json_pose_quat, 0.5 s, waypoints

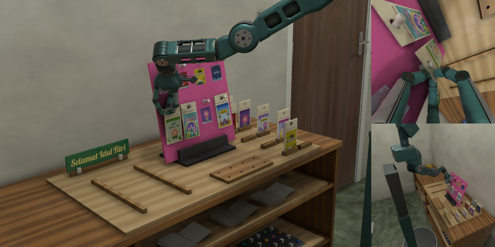R 615 230 217, 19 -1 -98, -44 89 -10, 2, tips 0 -8 153, 9 5 148, -8 5 152. Base. Camera -566 1298 676, 68 -67 -30, -71 -70 -4
{"arm": {"position": [0.615, 0.230, 0.217], "rotation": [0.089, -0.229, 0.969, -0.028], "gripper": 0.002, "thumb": [0.000, -0.008, 0.153], "index": [0.009, 0.005, 0.148], "middle": [-0.008, 0.005, 0.152]}, "base": [0.000, 0.000, 0.000]}

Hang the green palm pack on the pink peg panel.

{"arm": {"gripper": 0.007, "thumb": [0.000, -0.008, 0.151], "index": [0.020, 0.012, 0.146], "middle": [-0.005, 0.003, 0.153]}, "base": [0.000, 0.000, -0.001]}
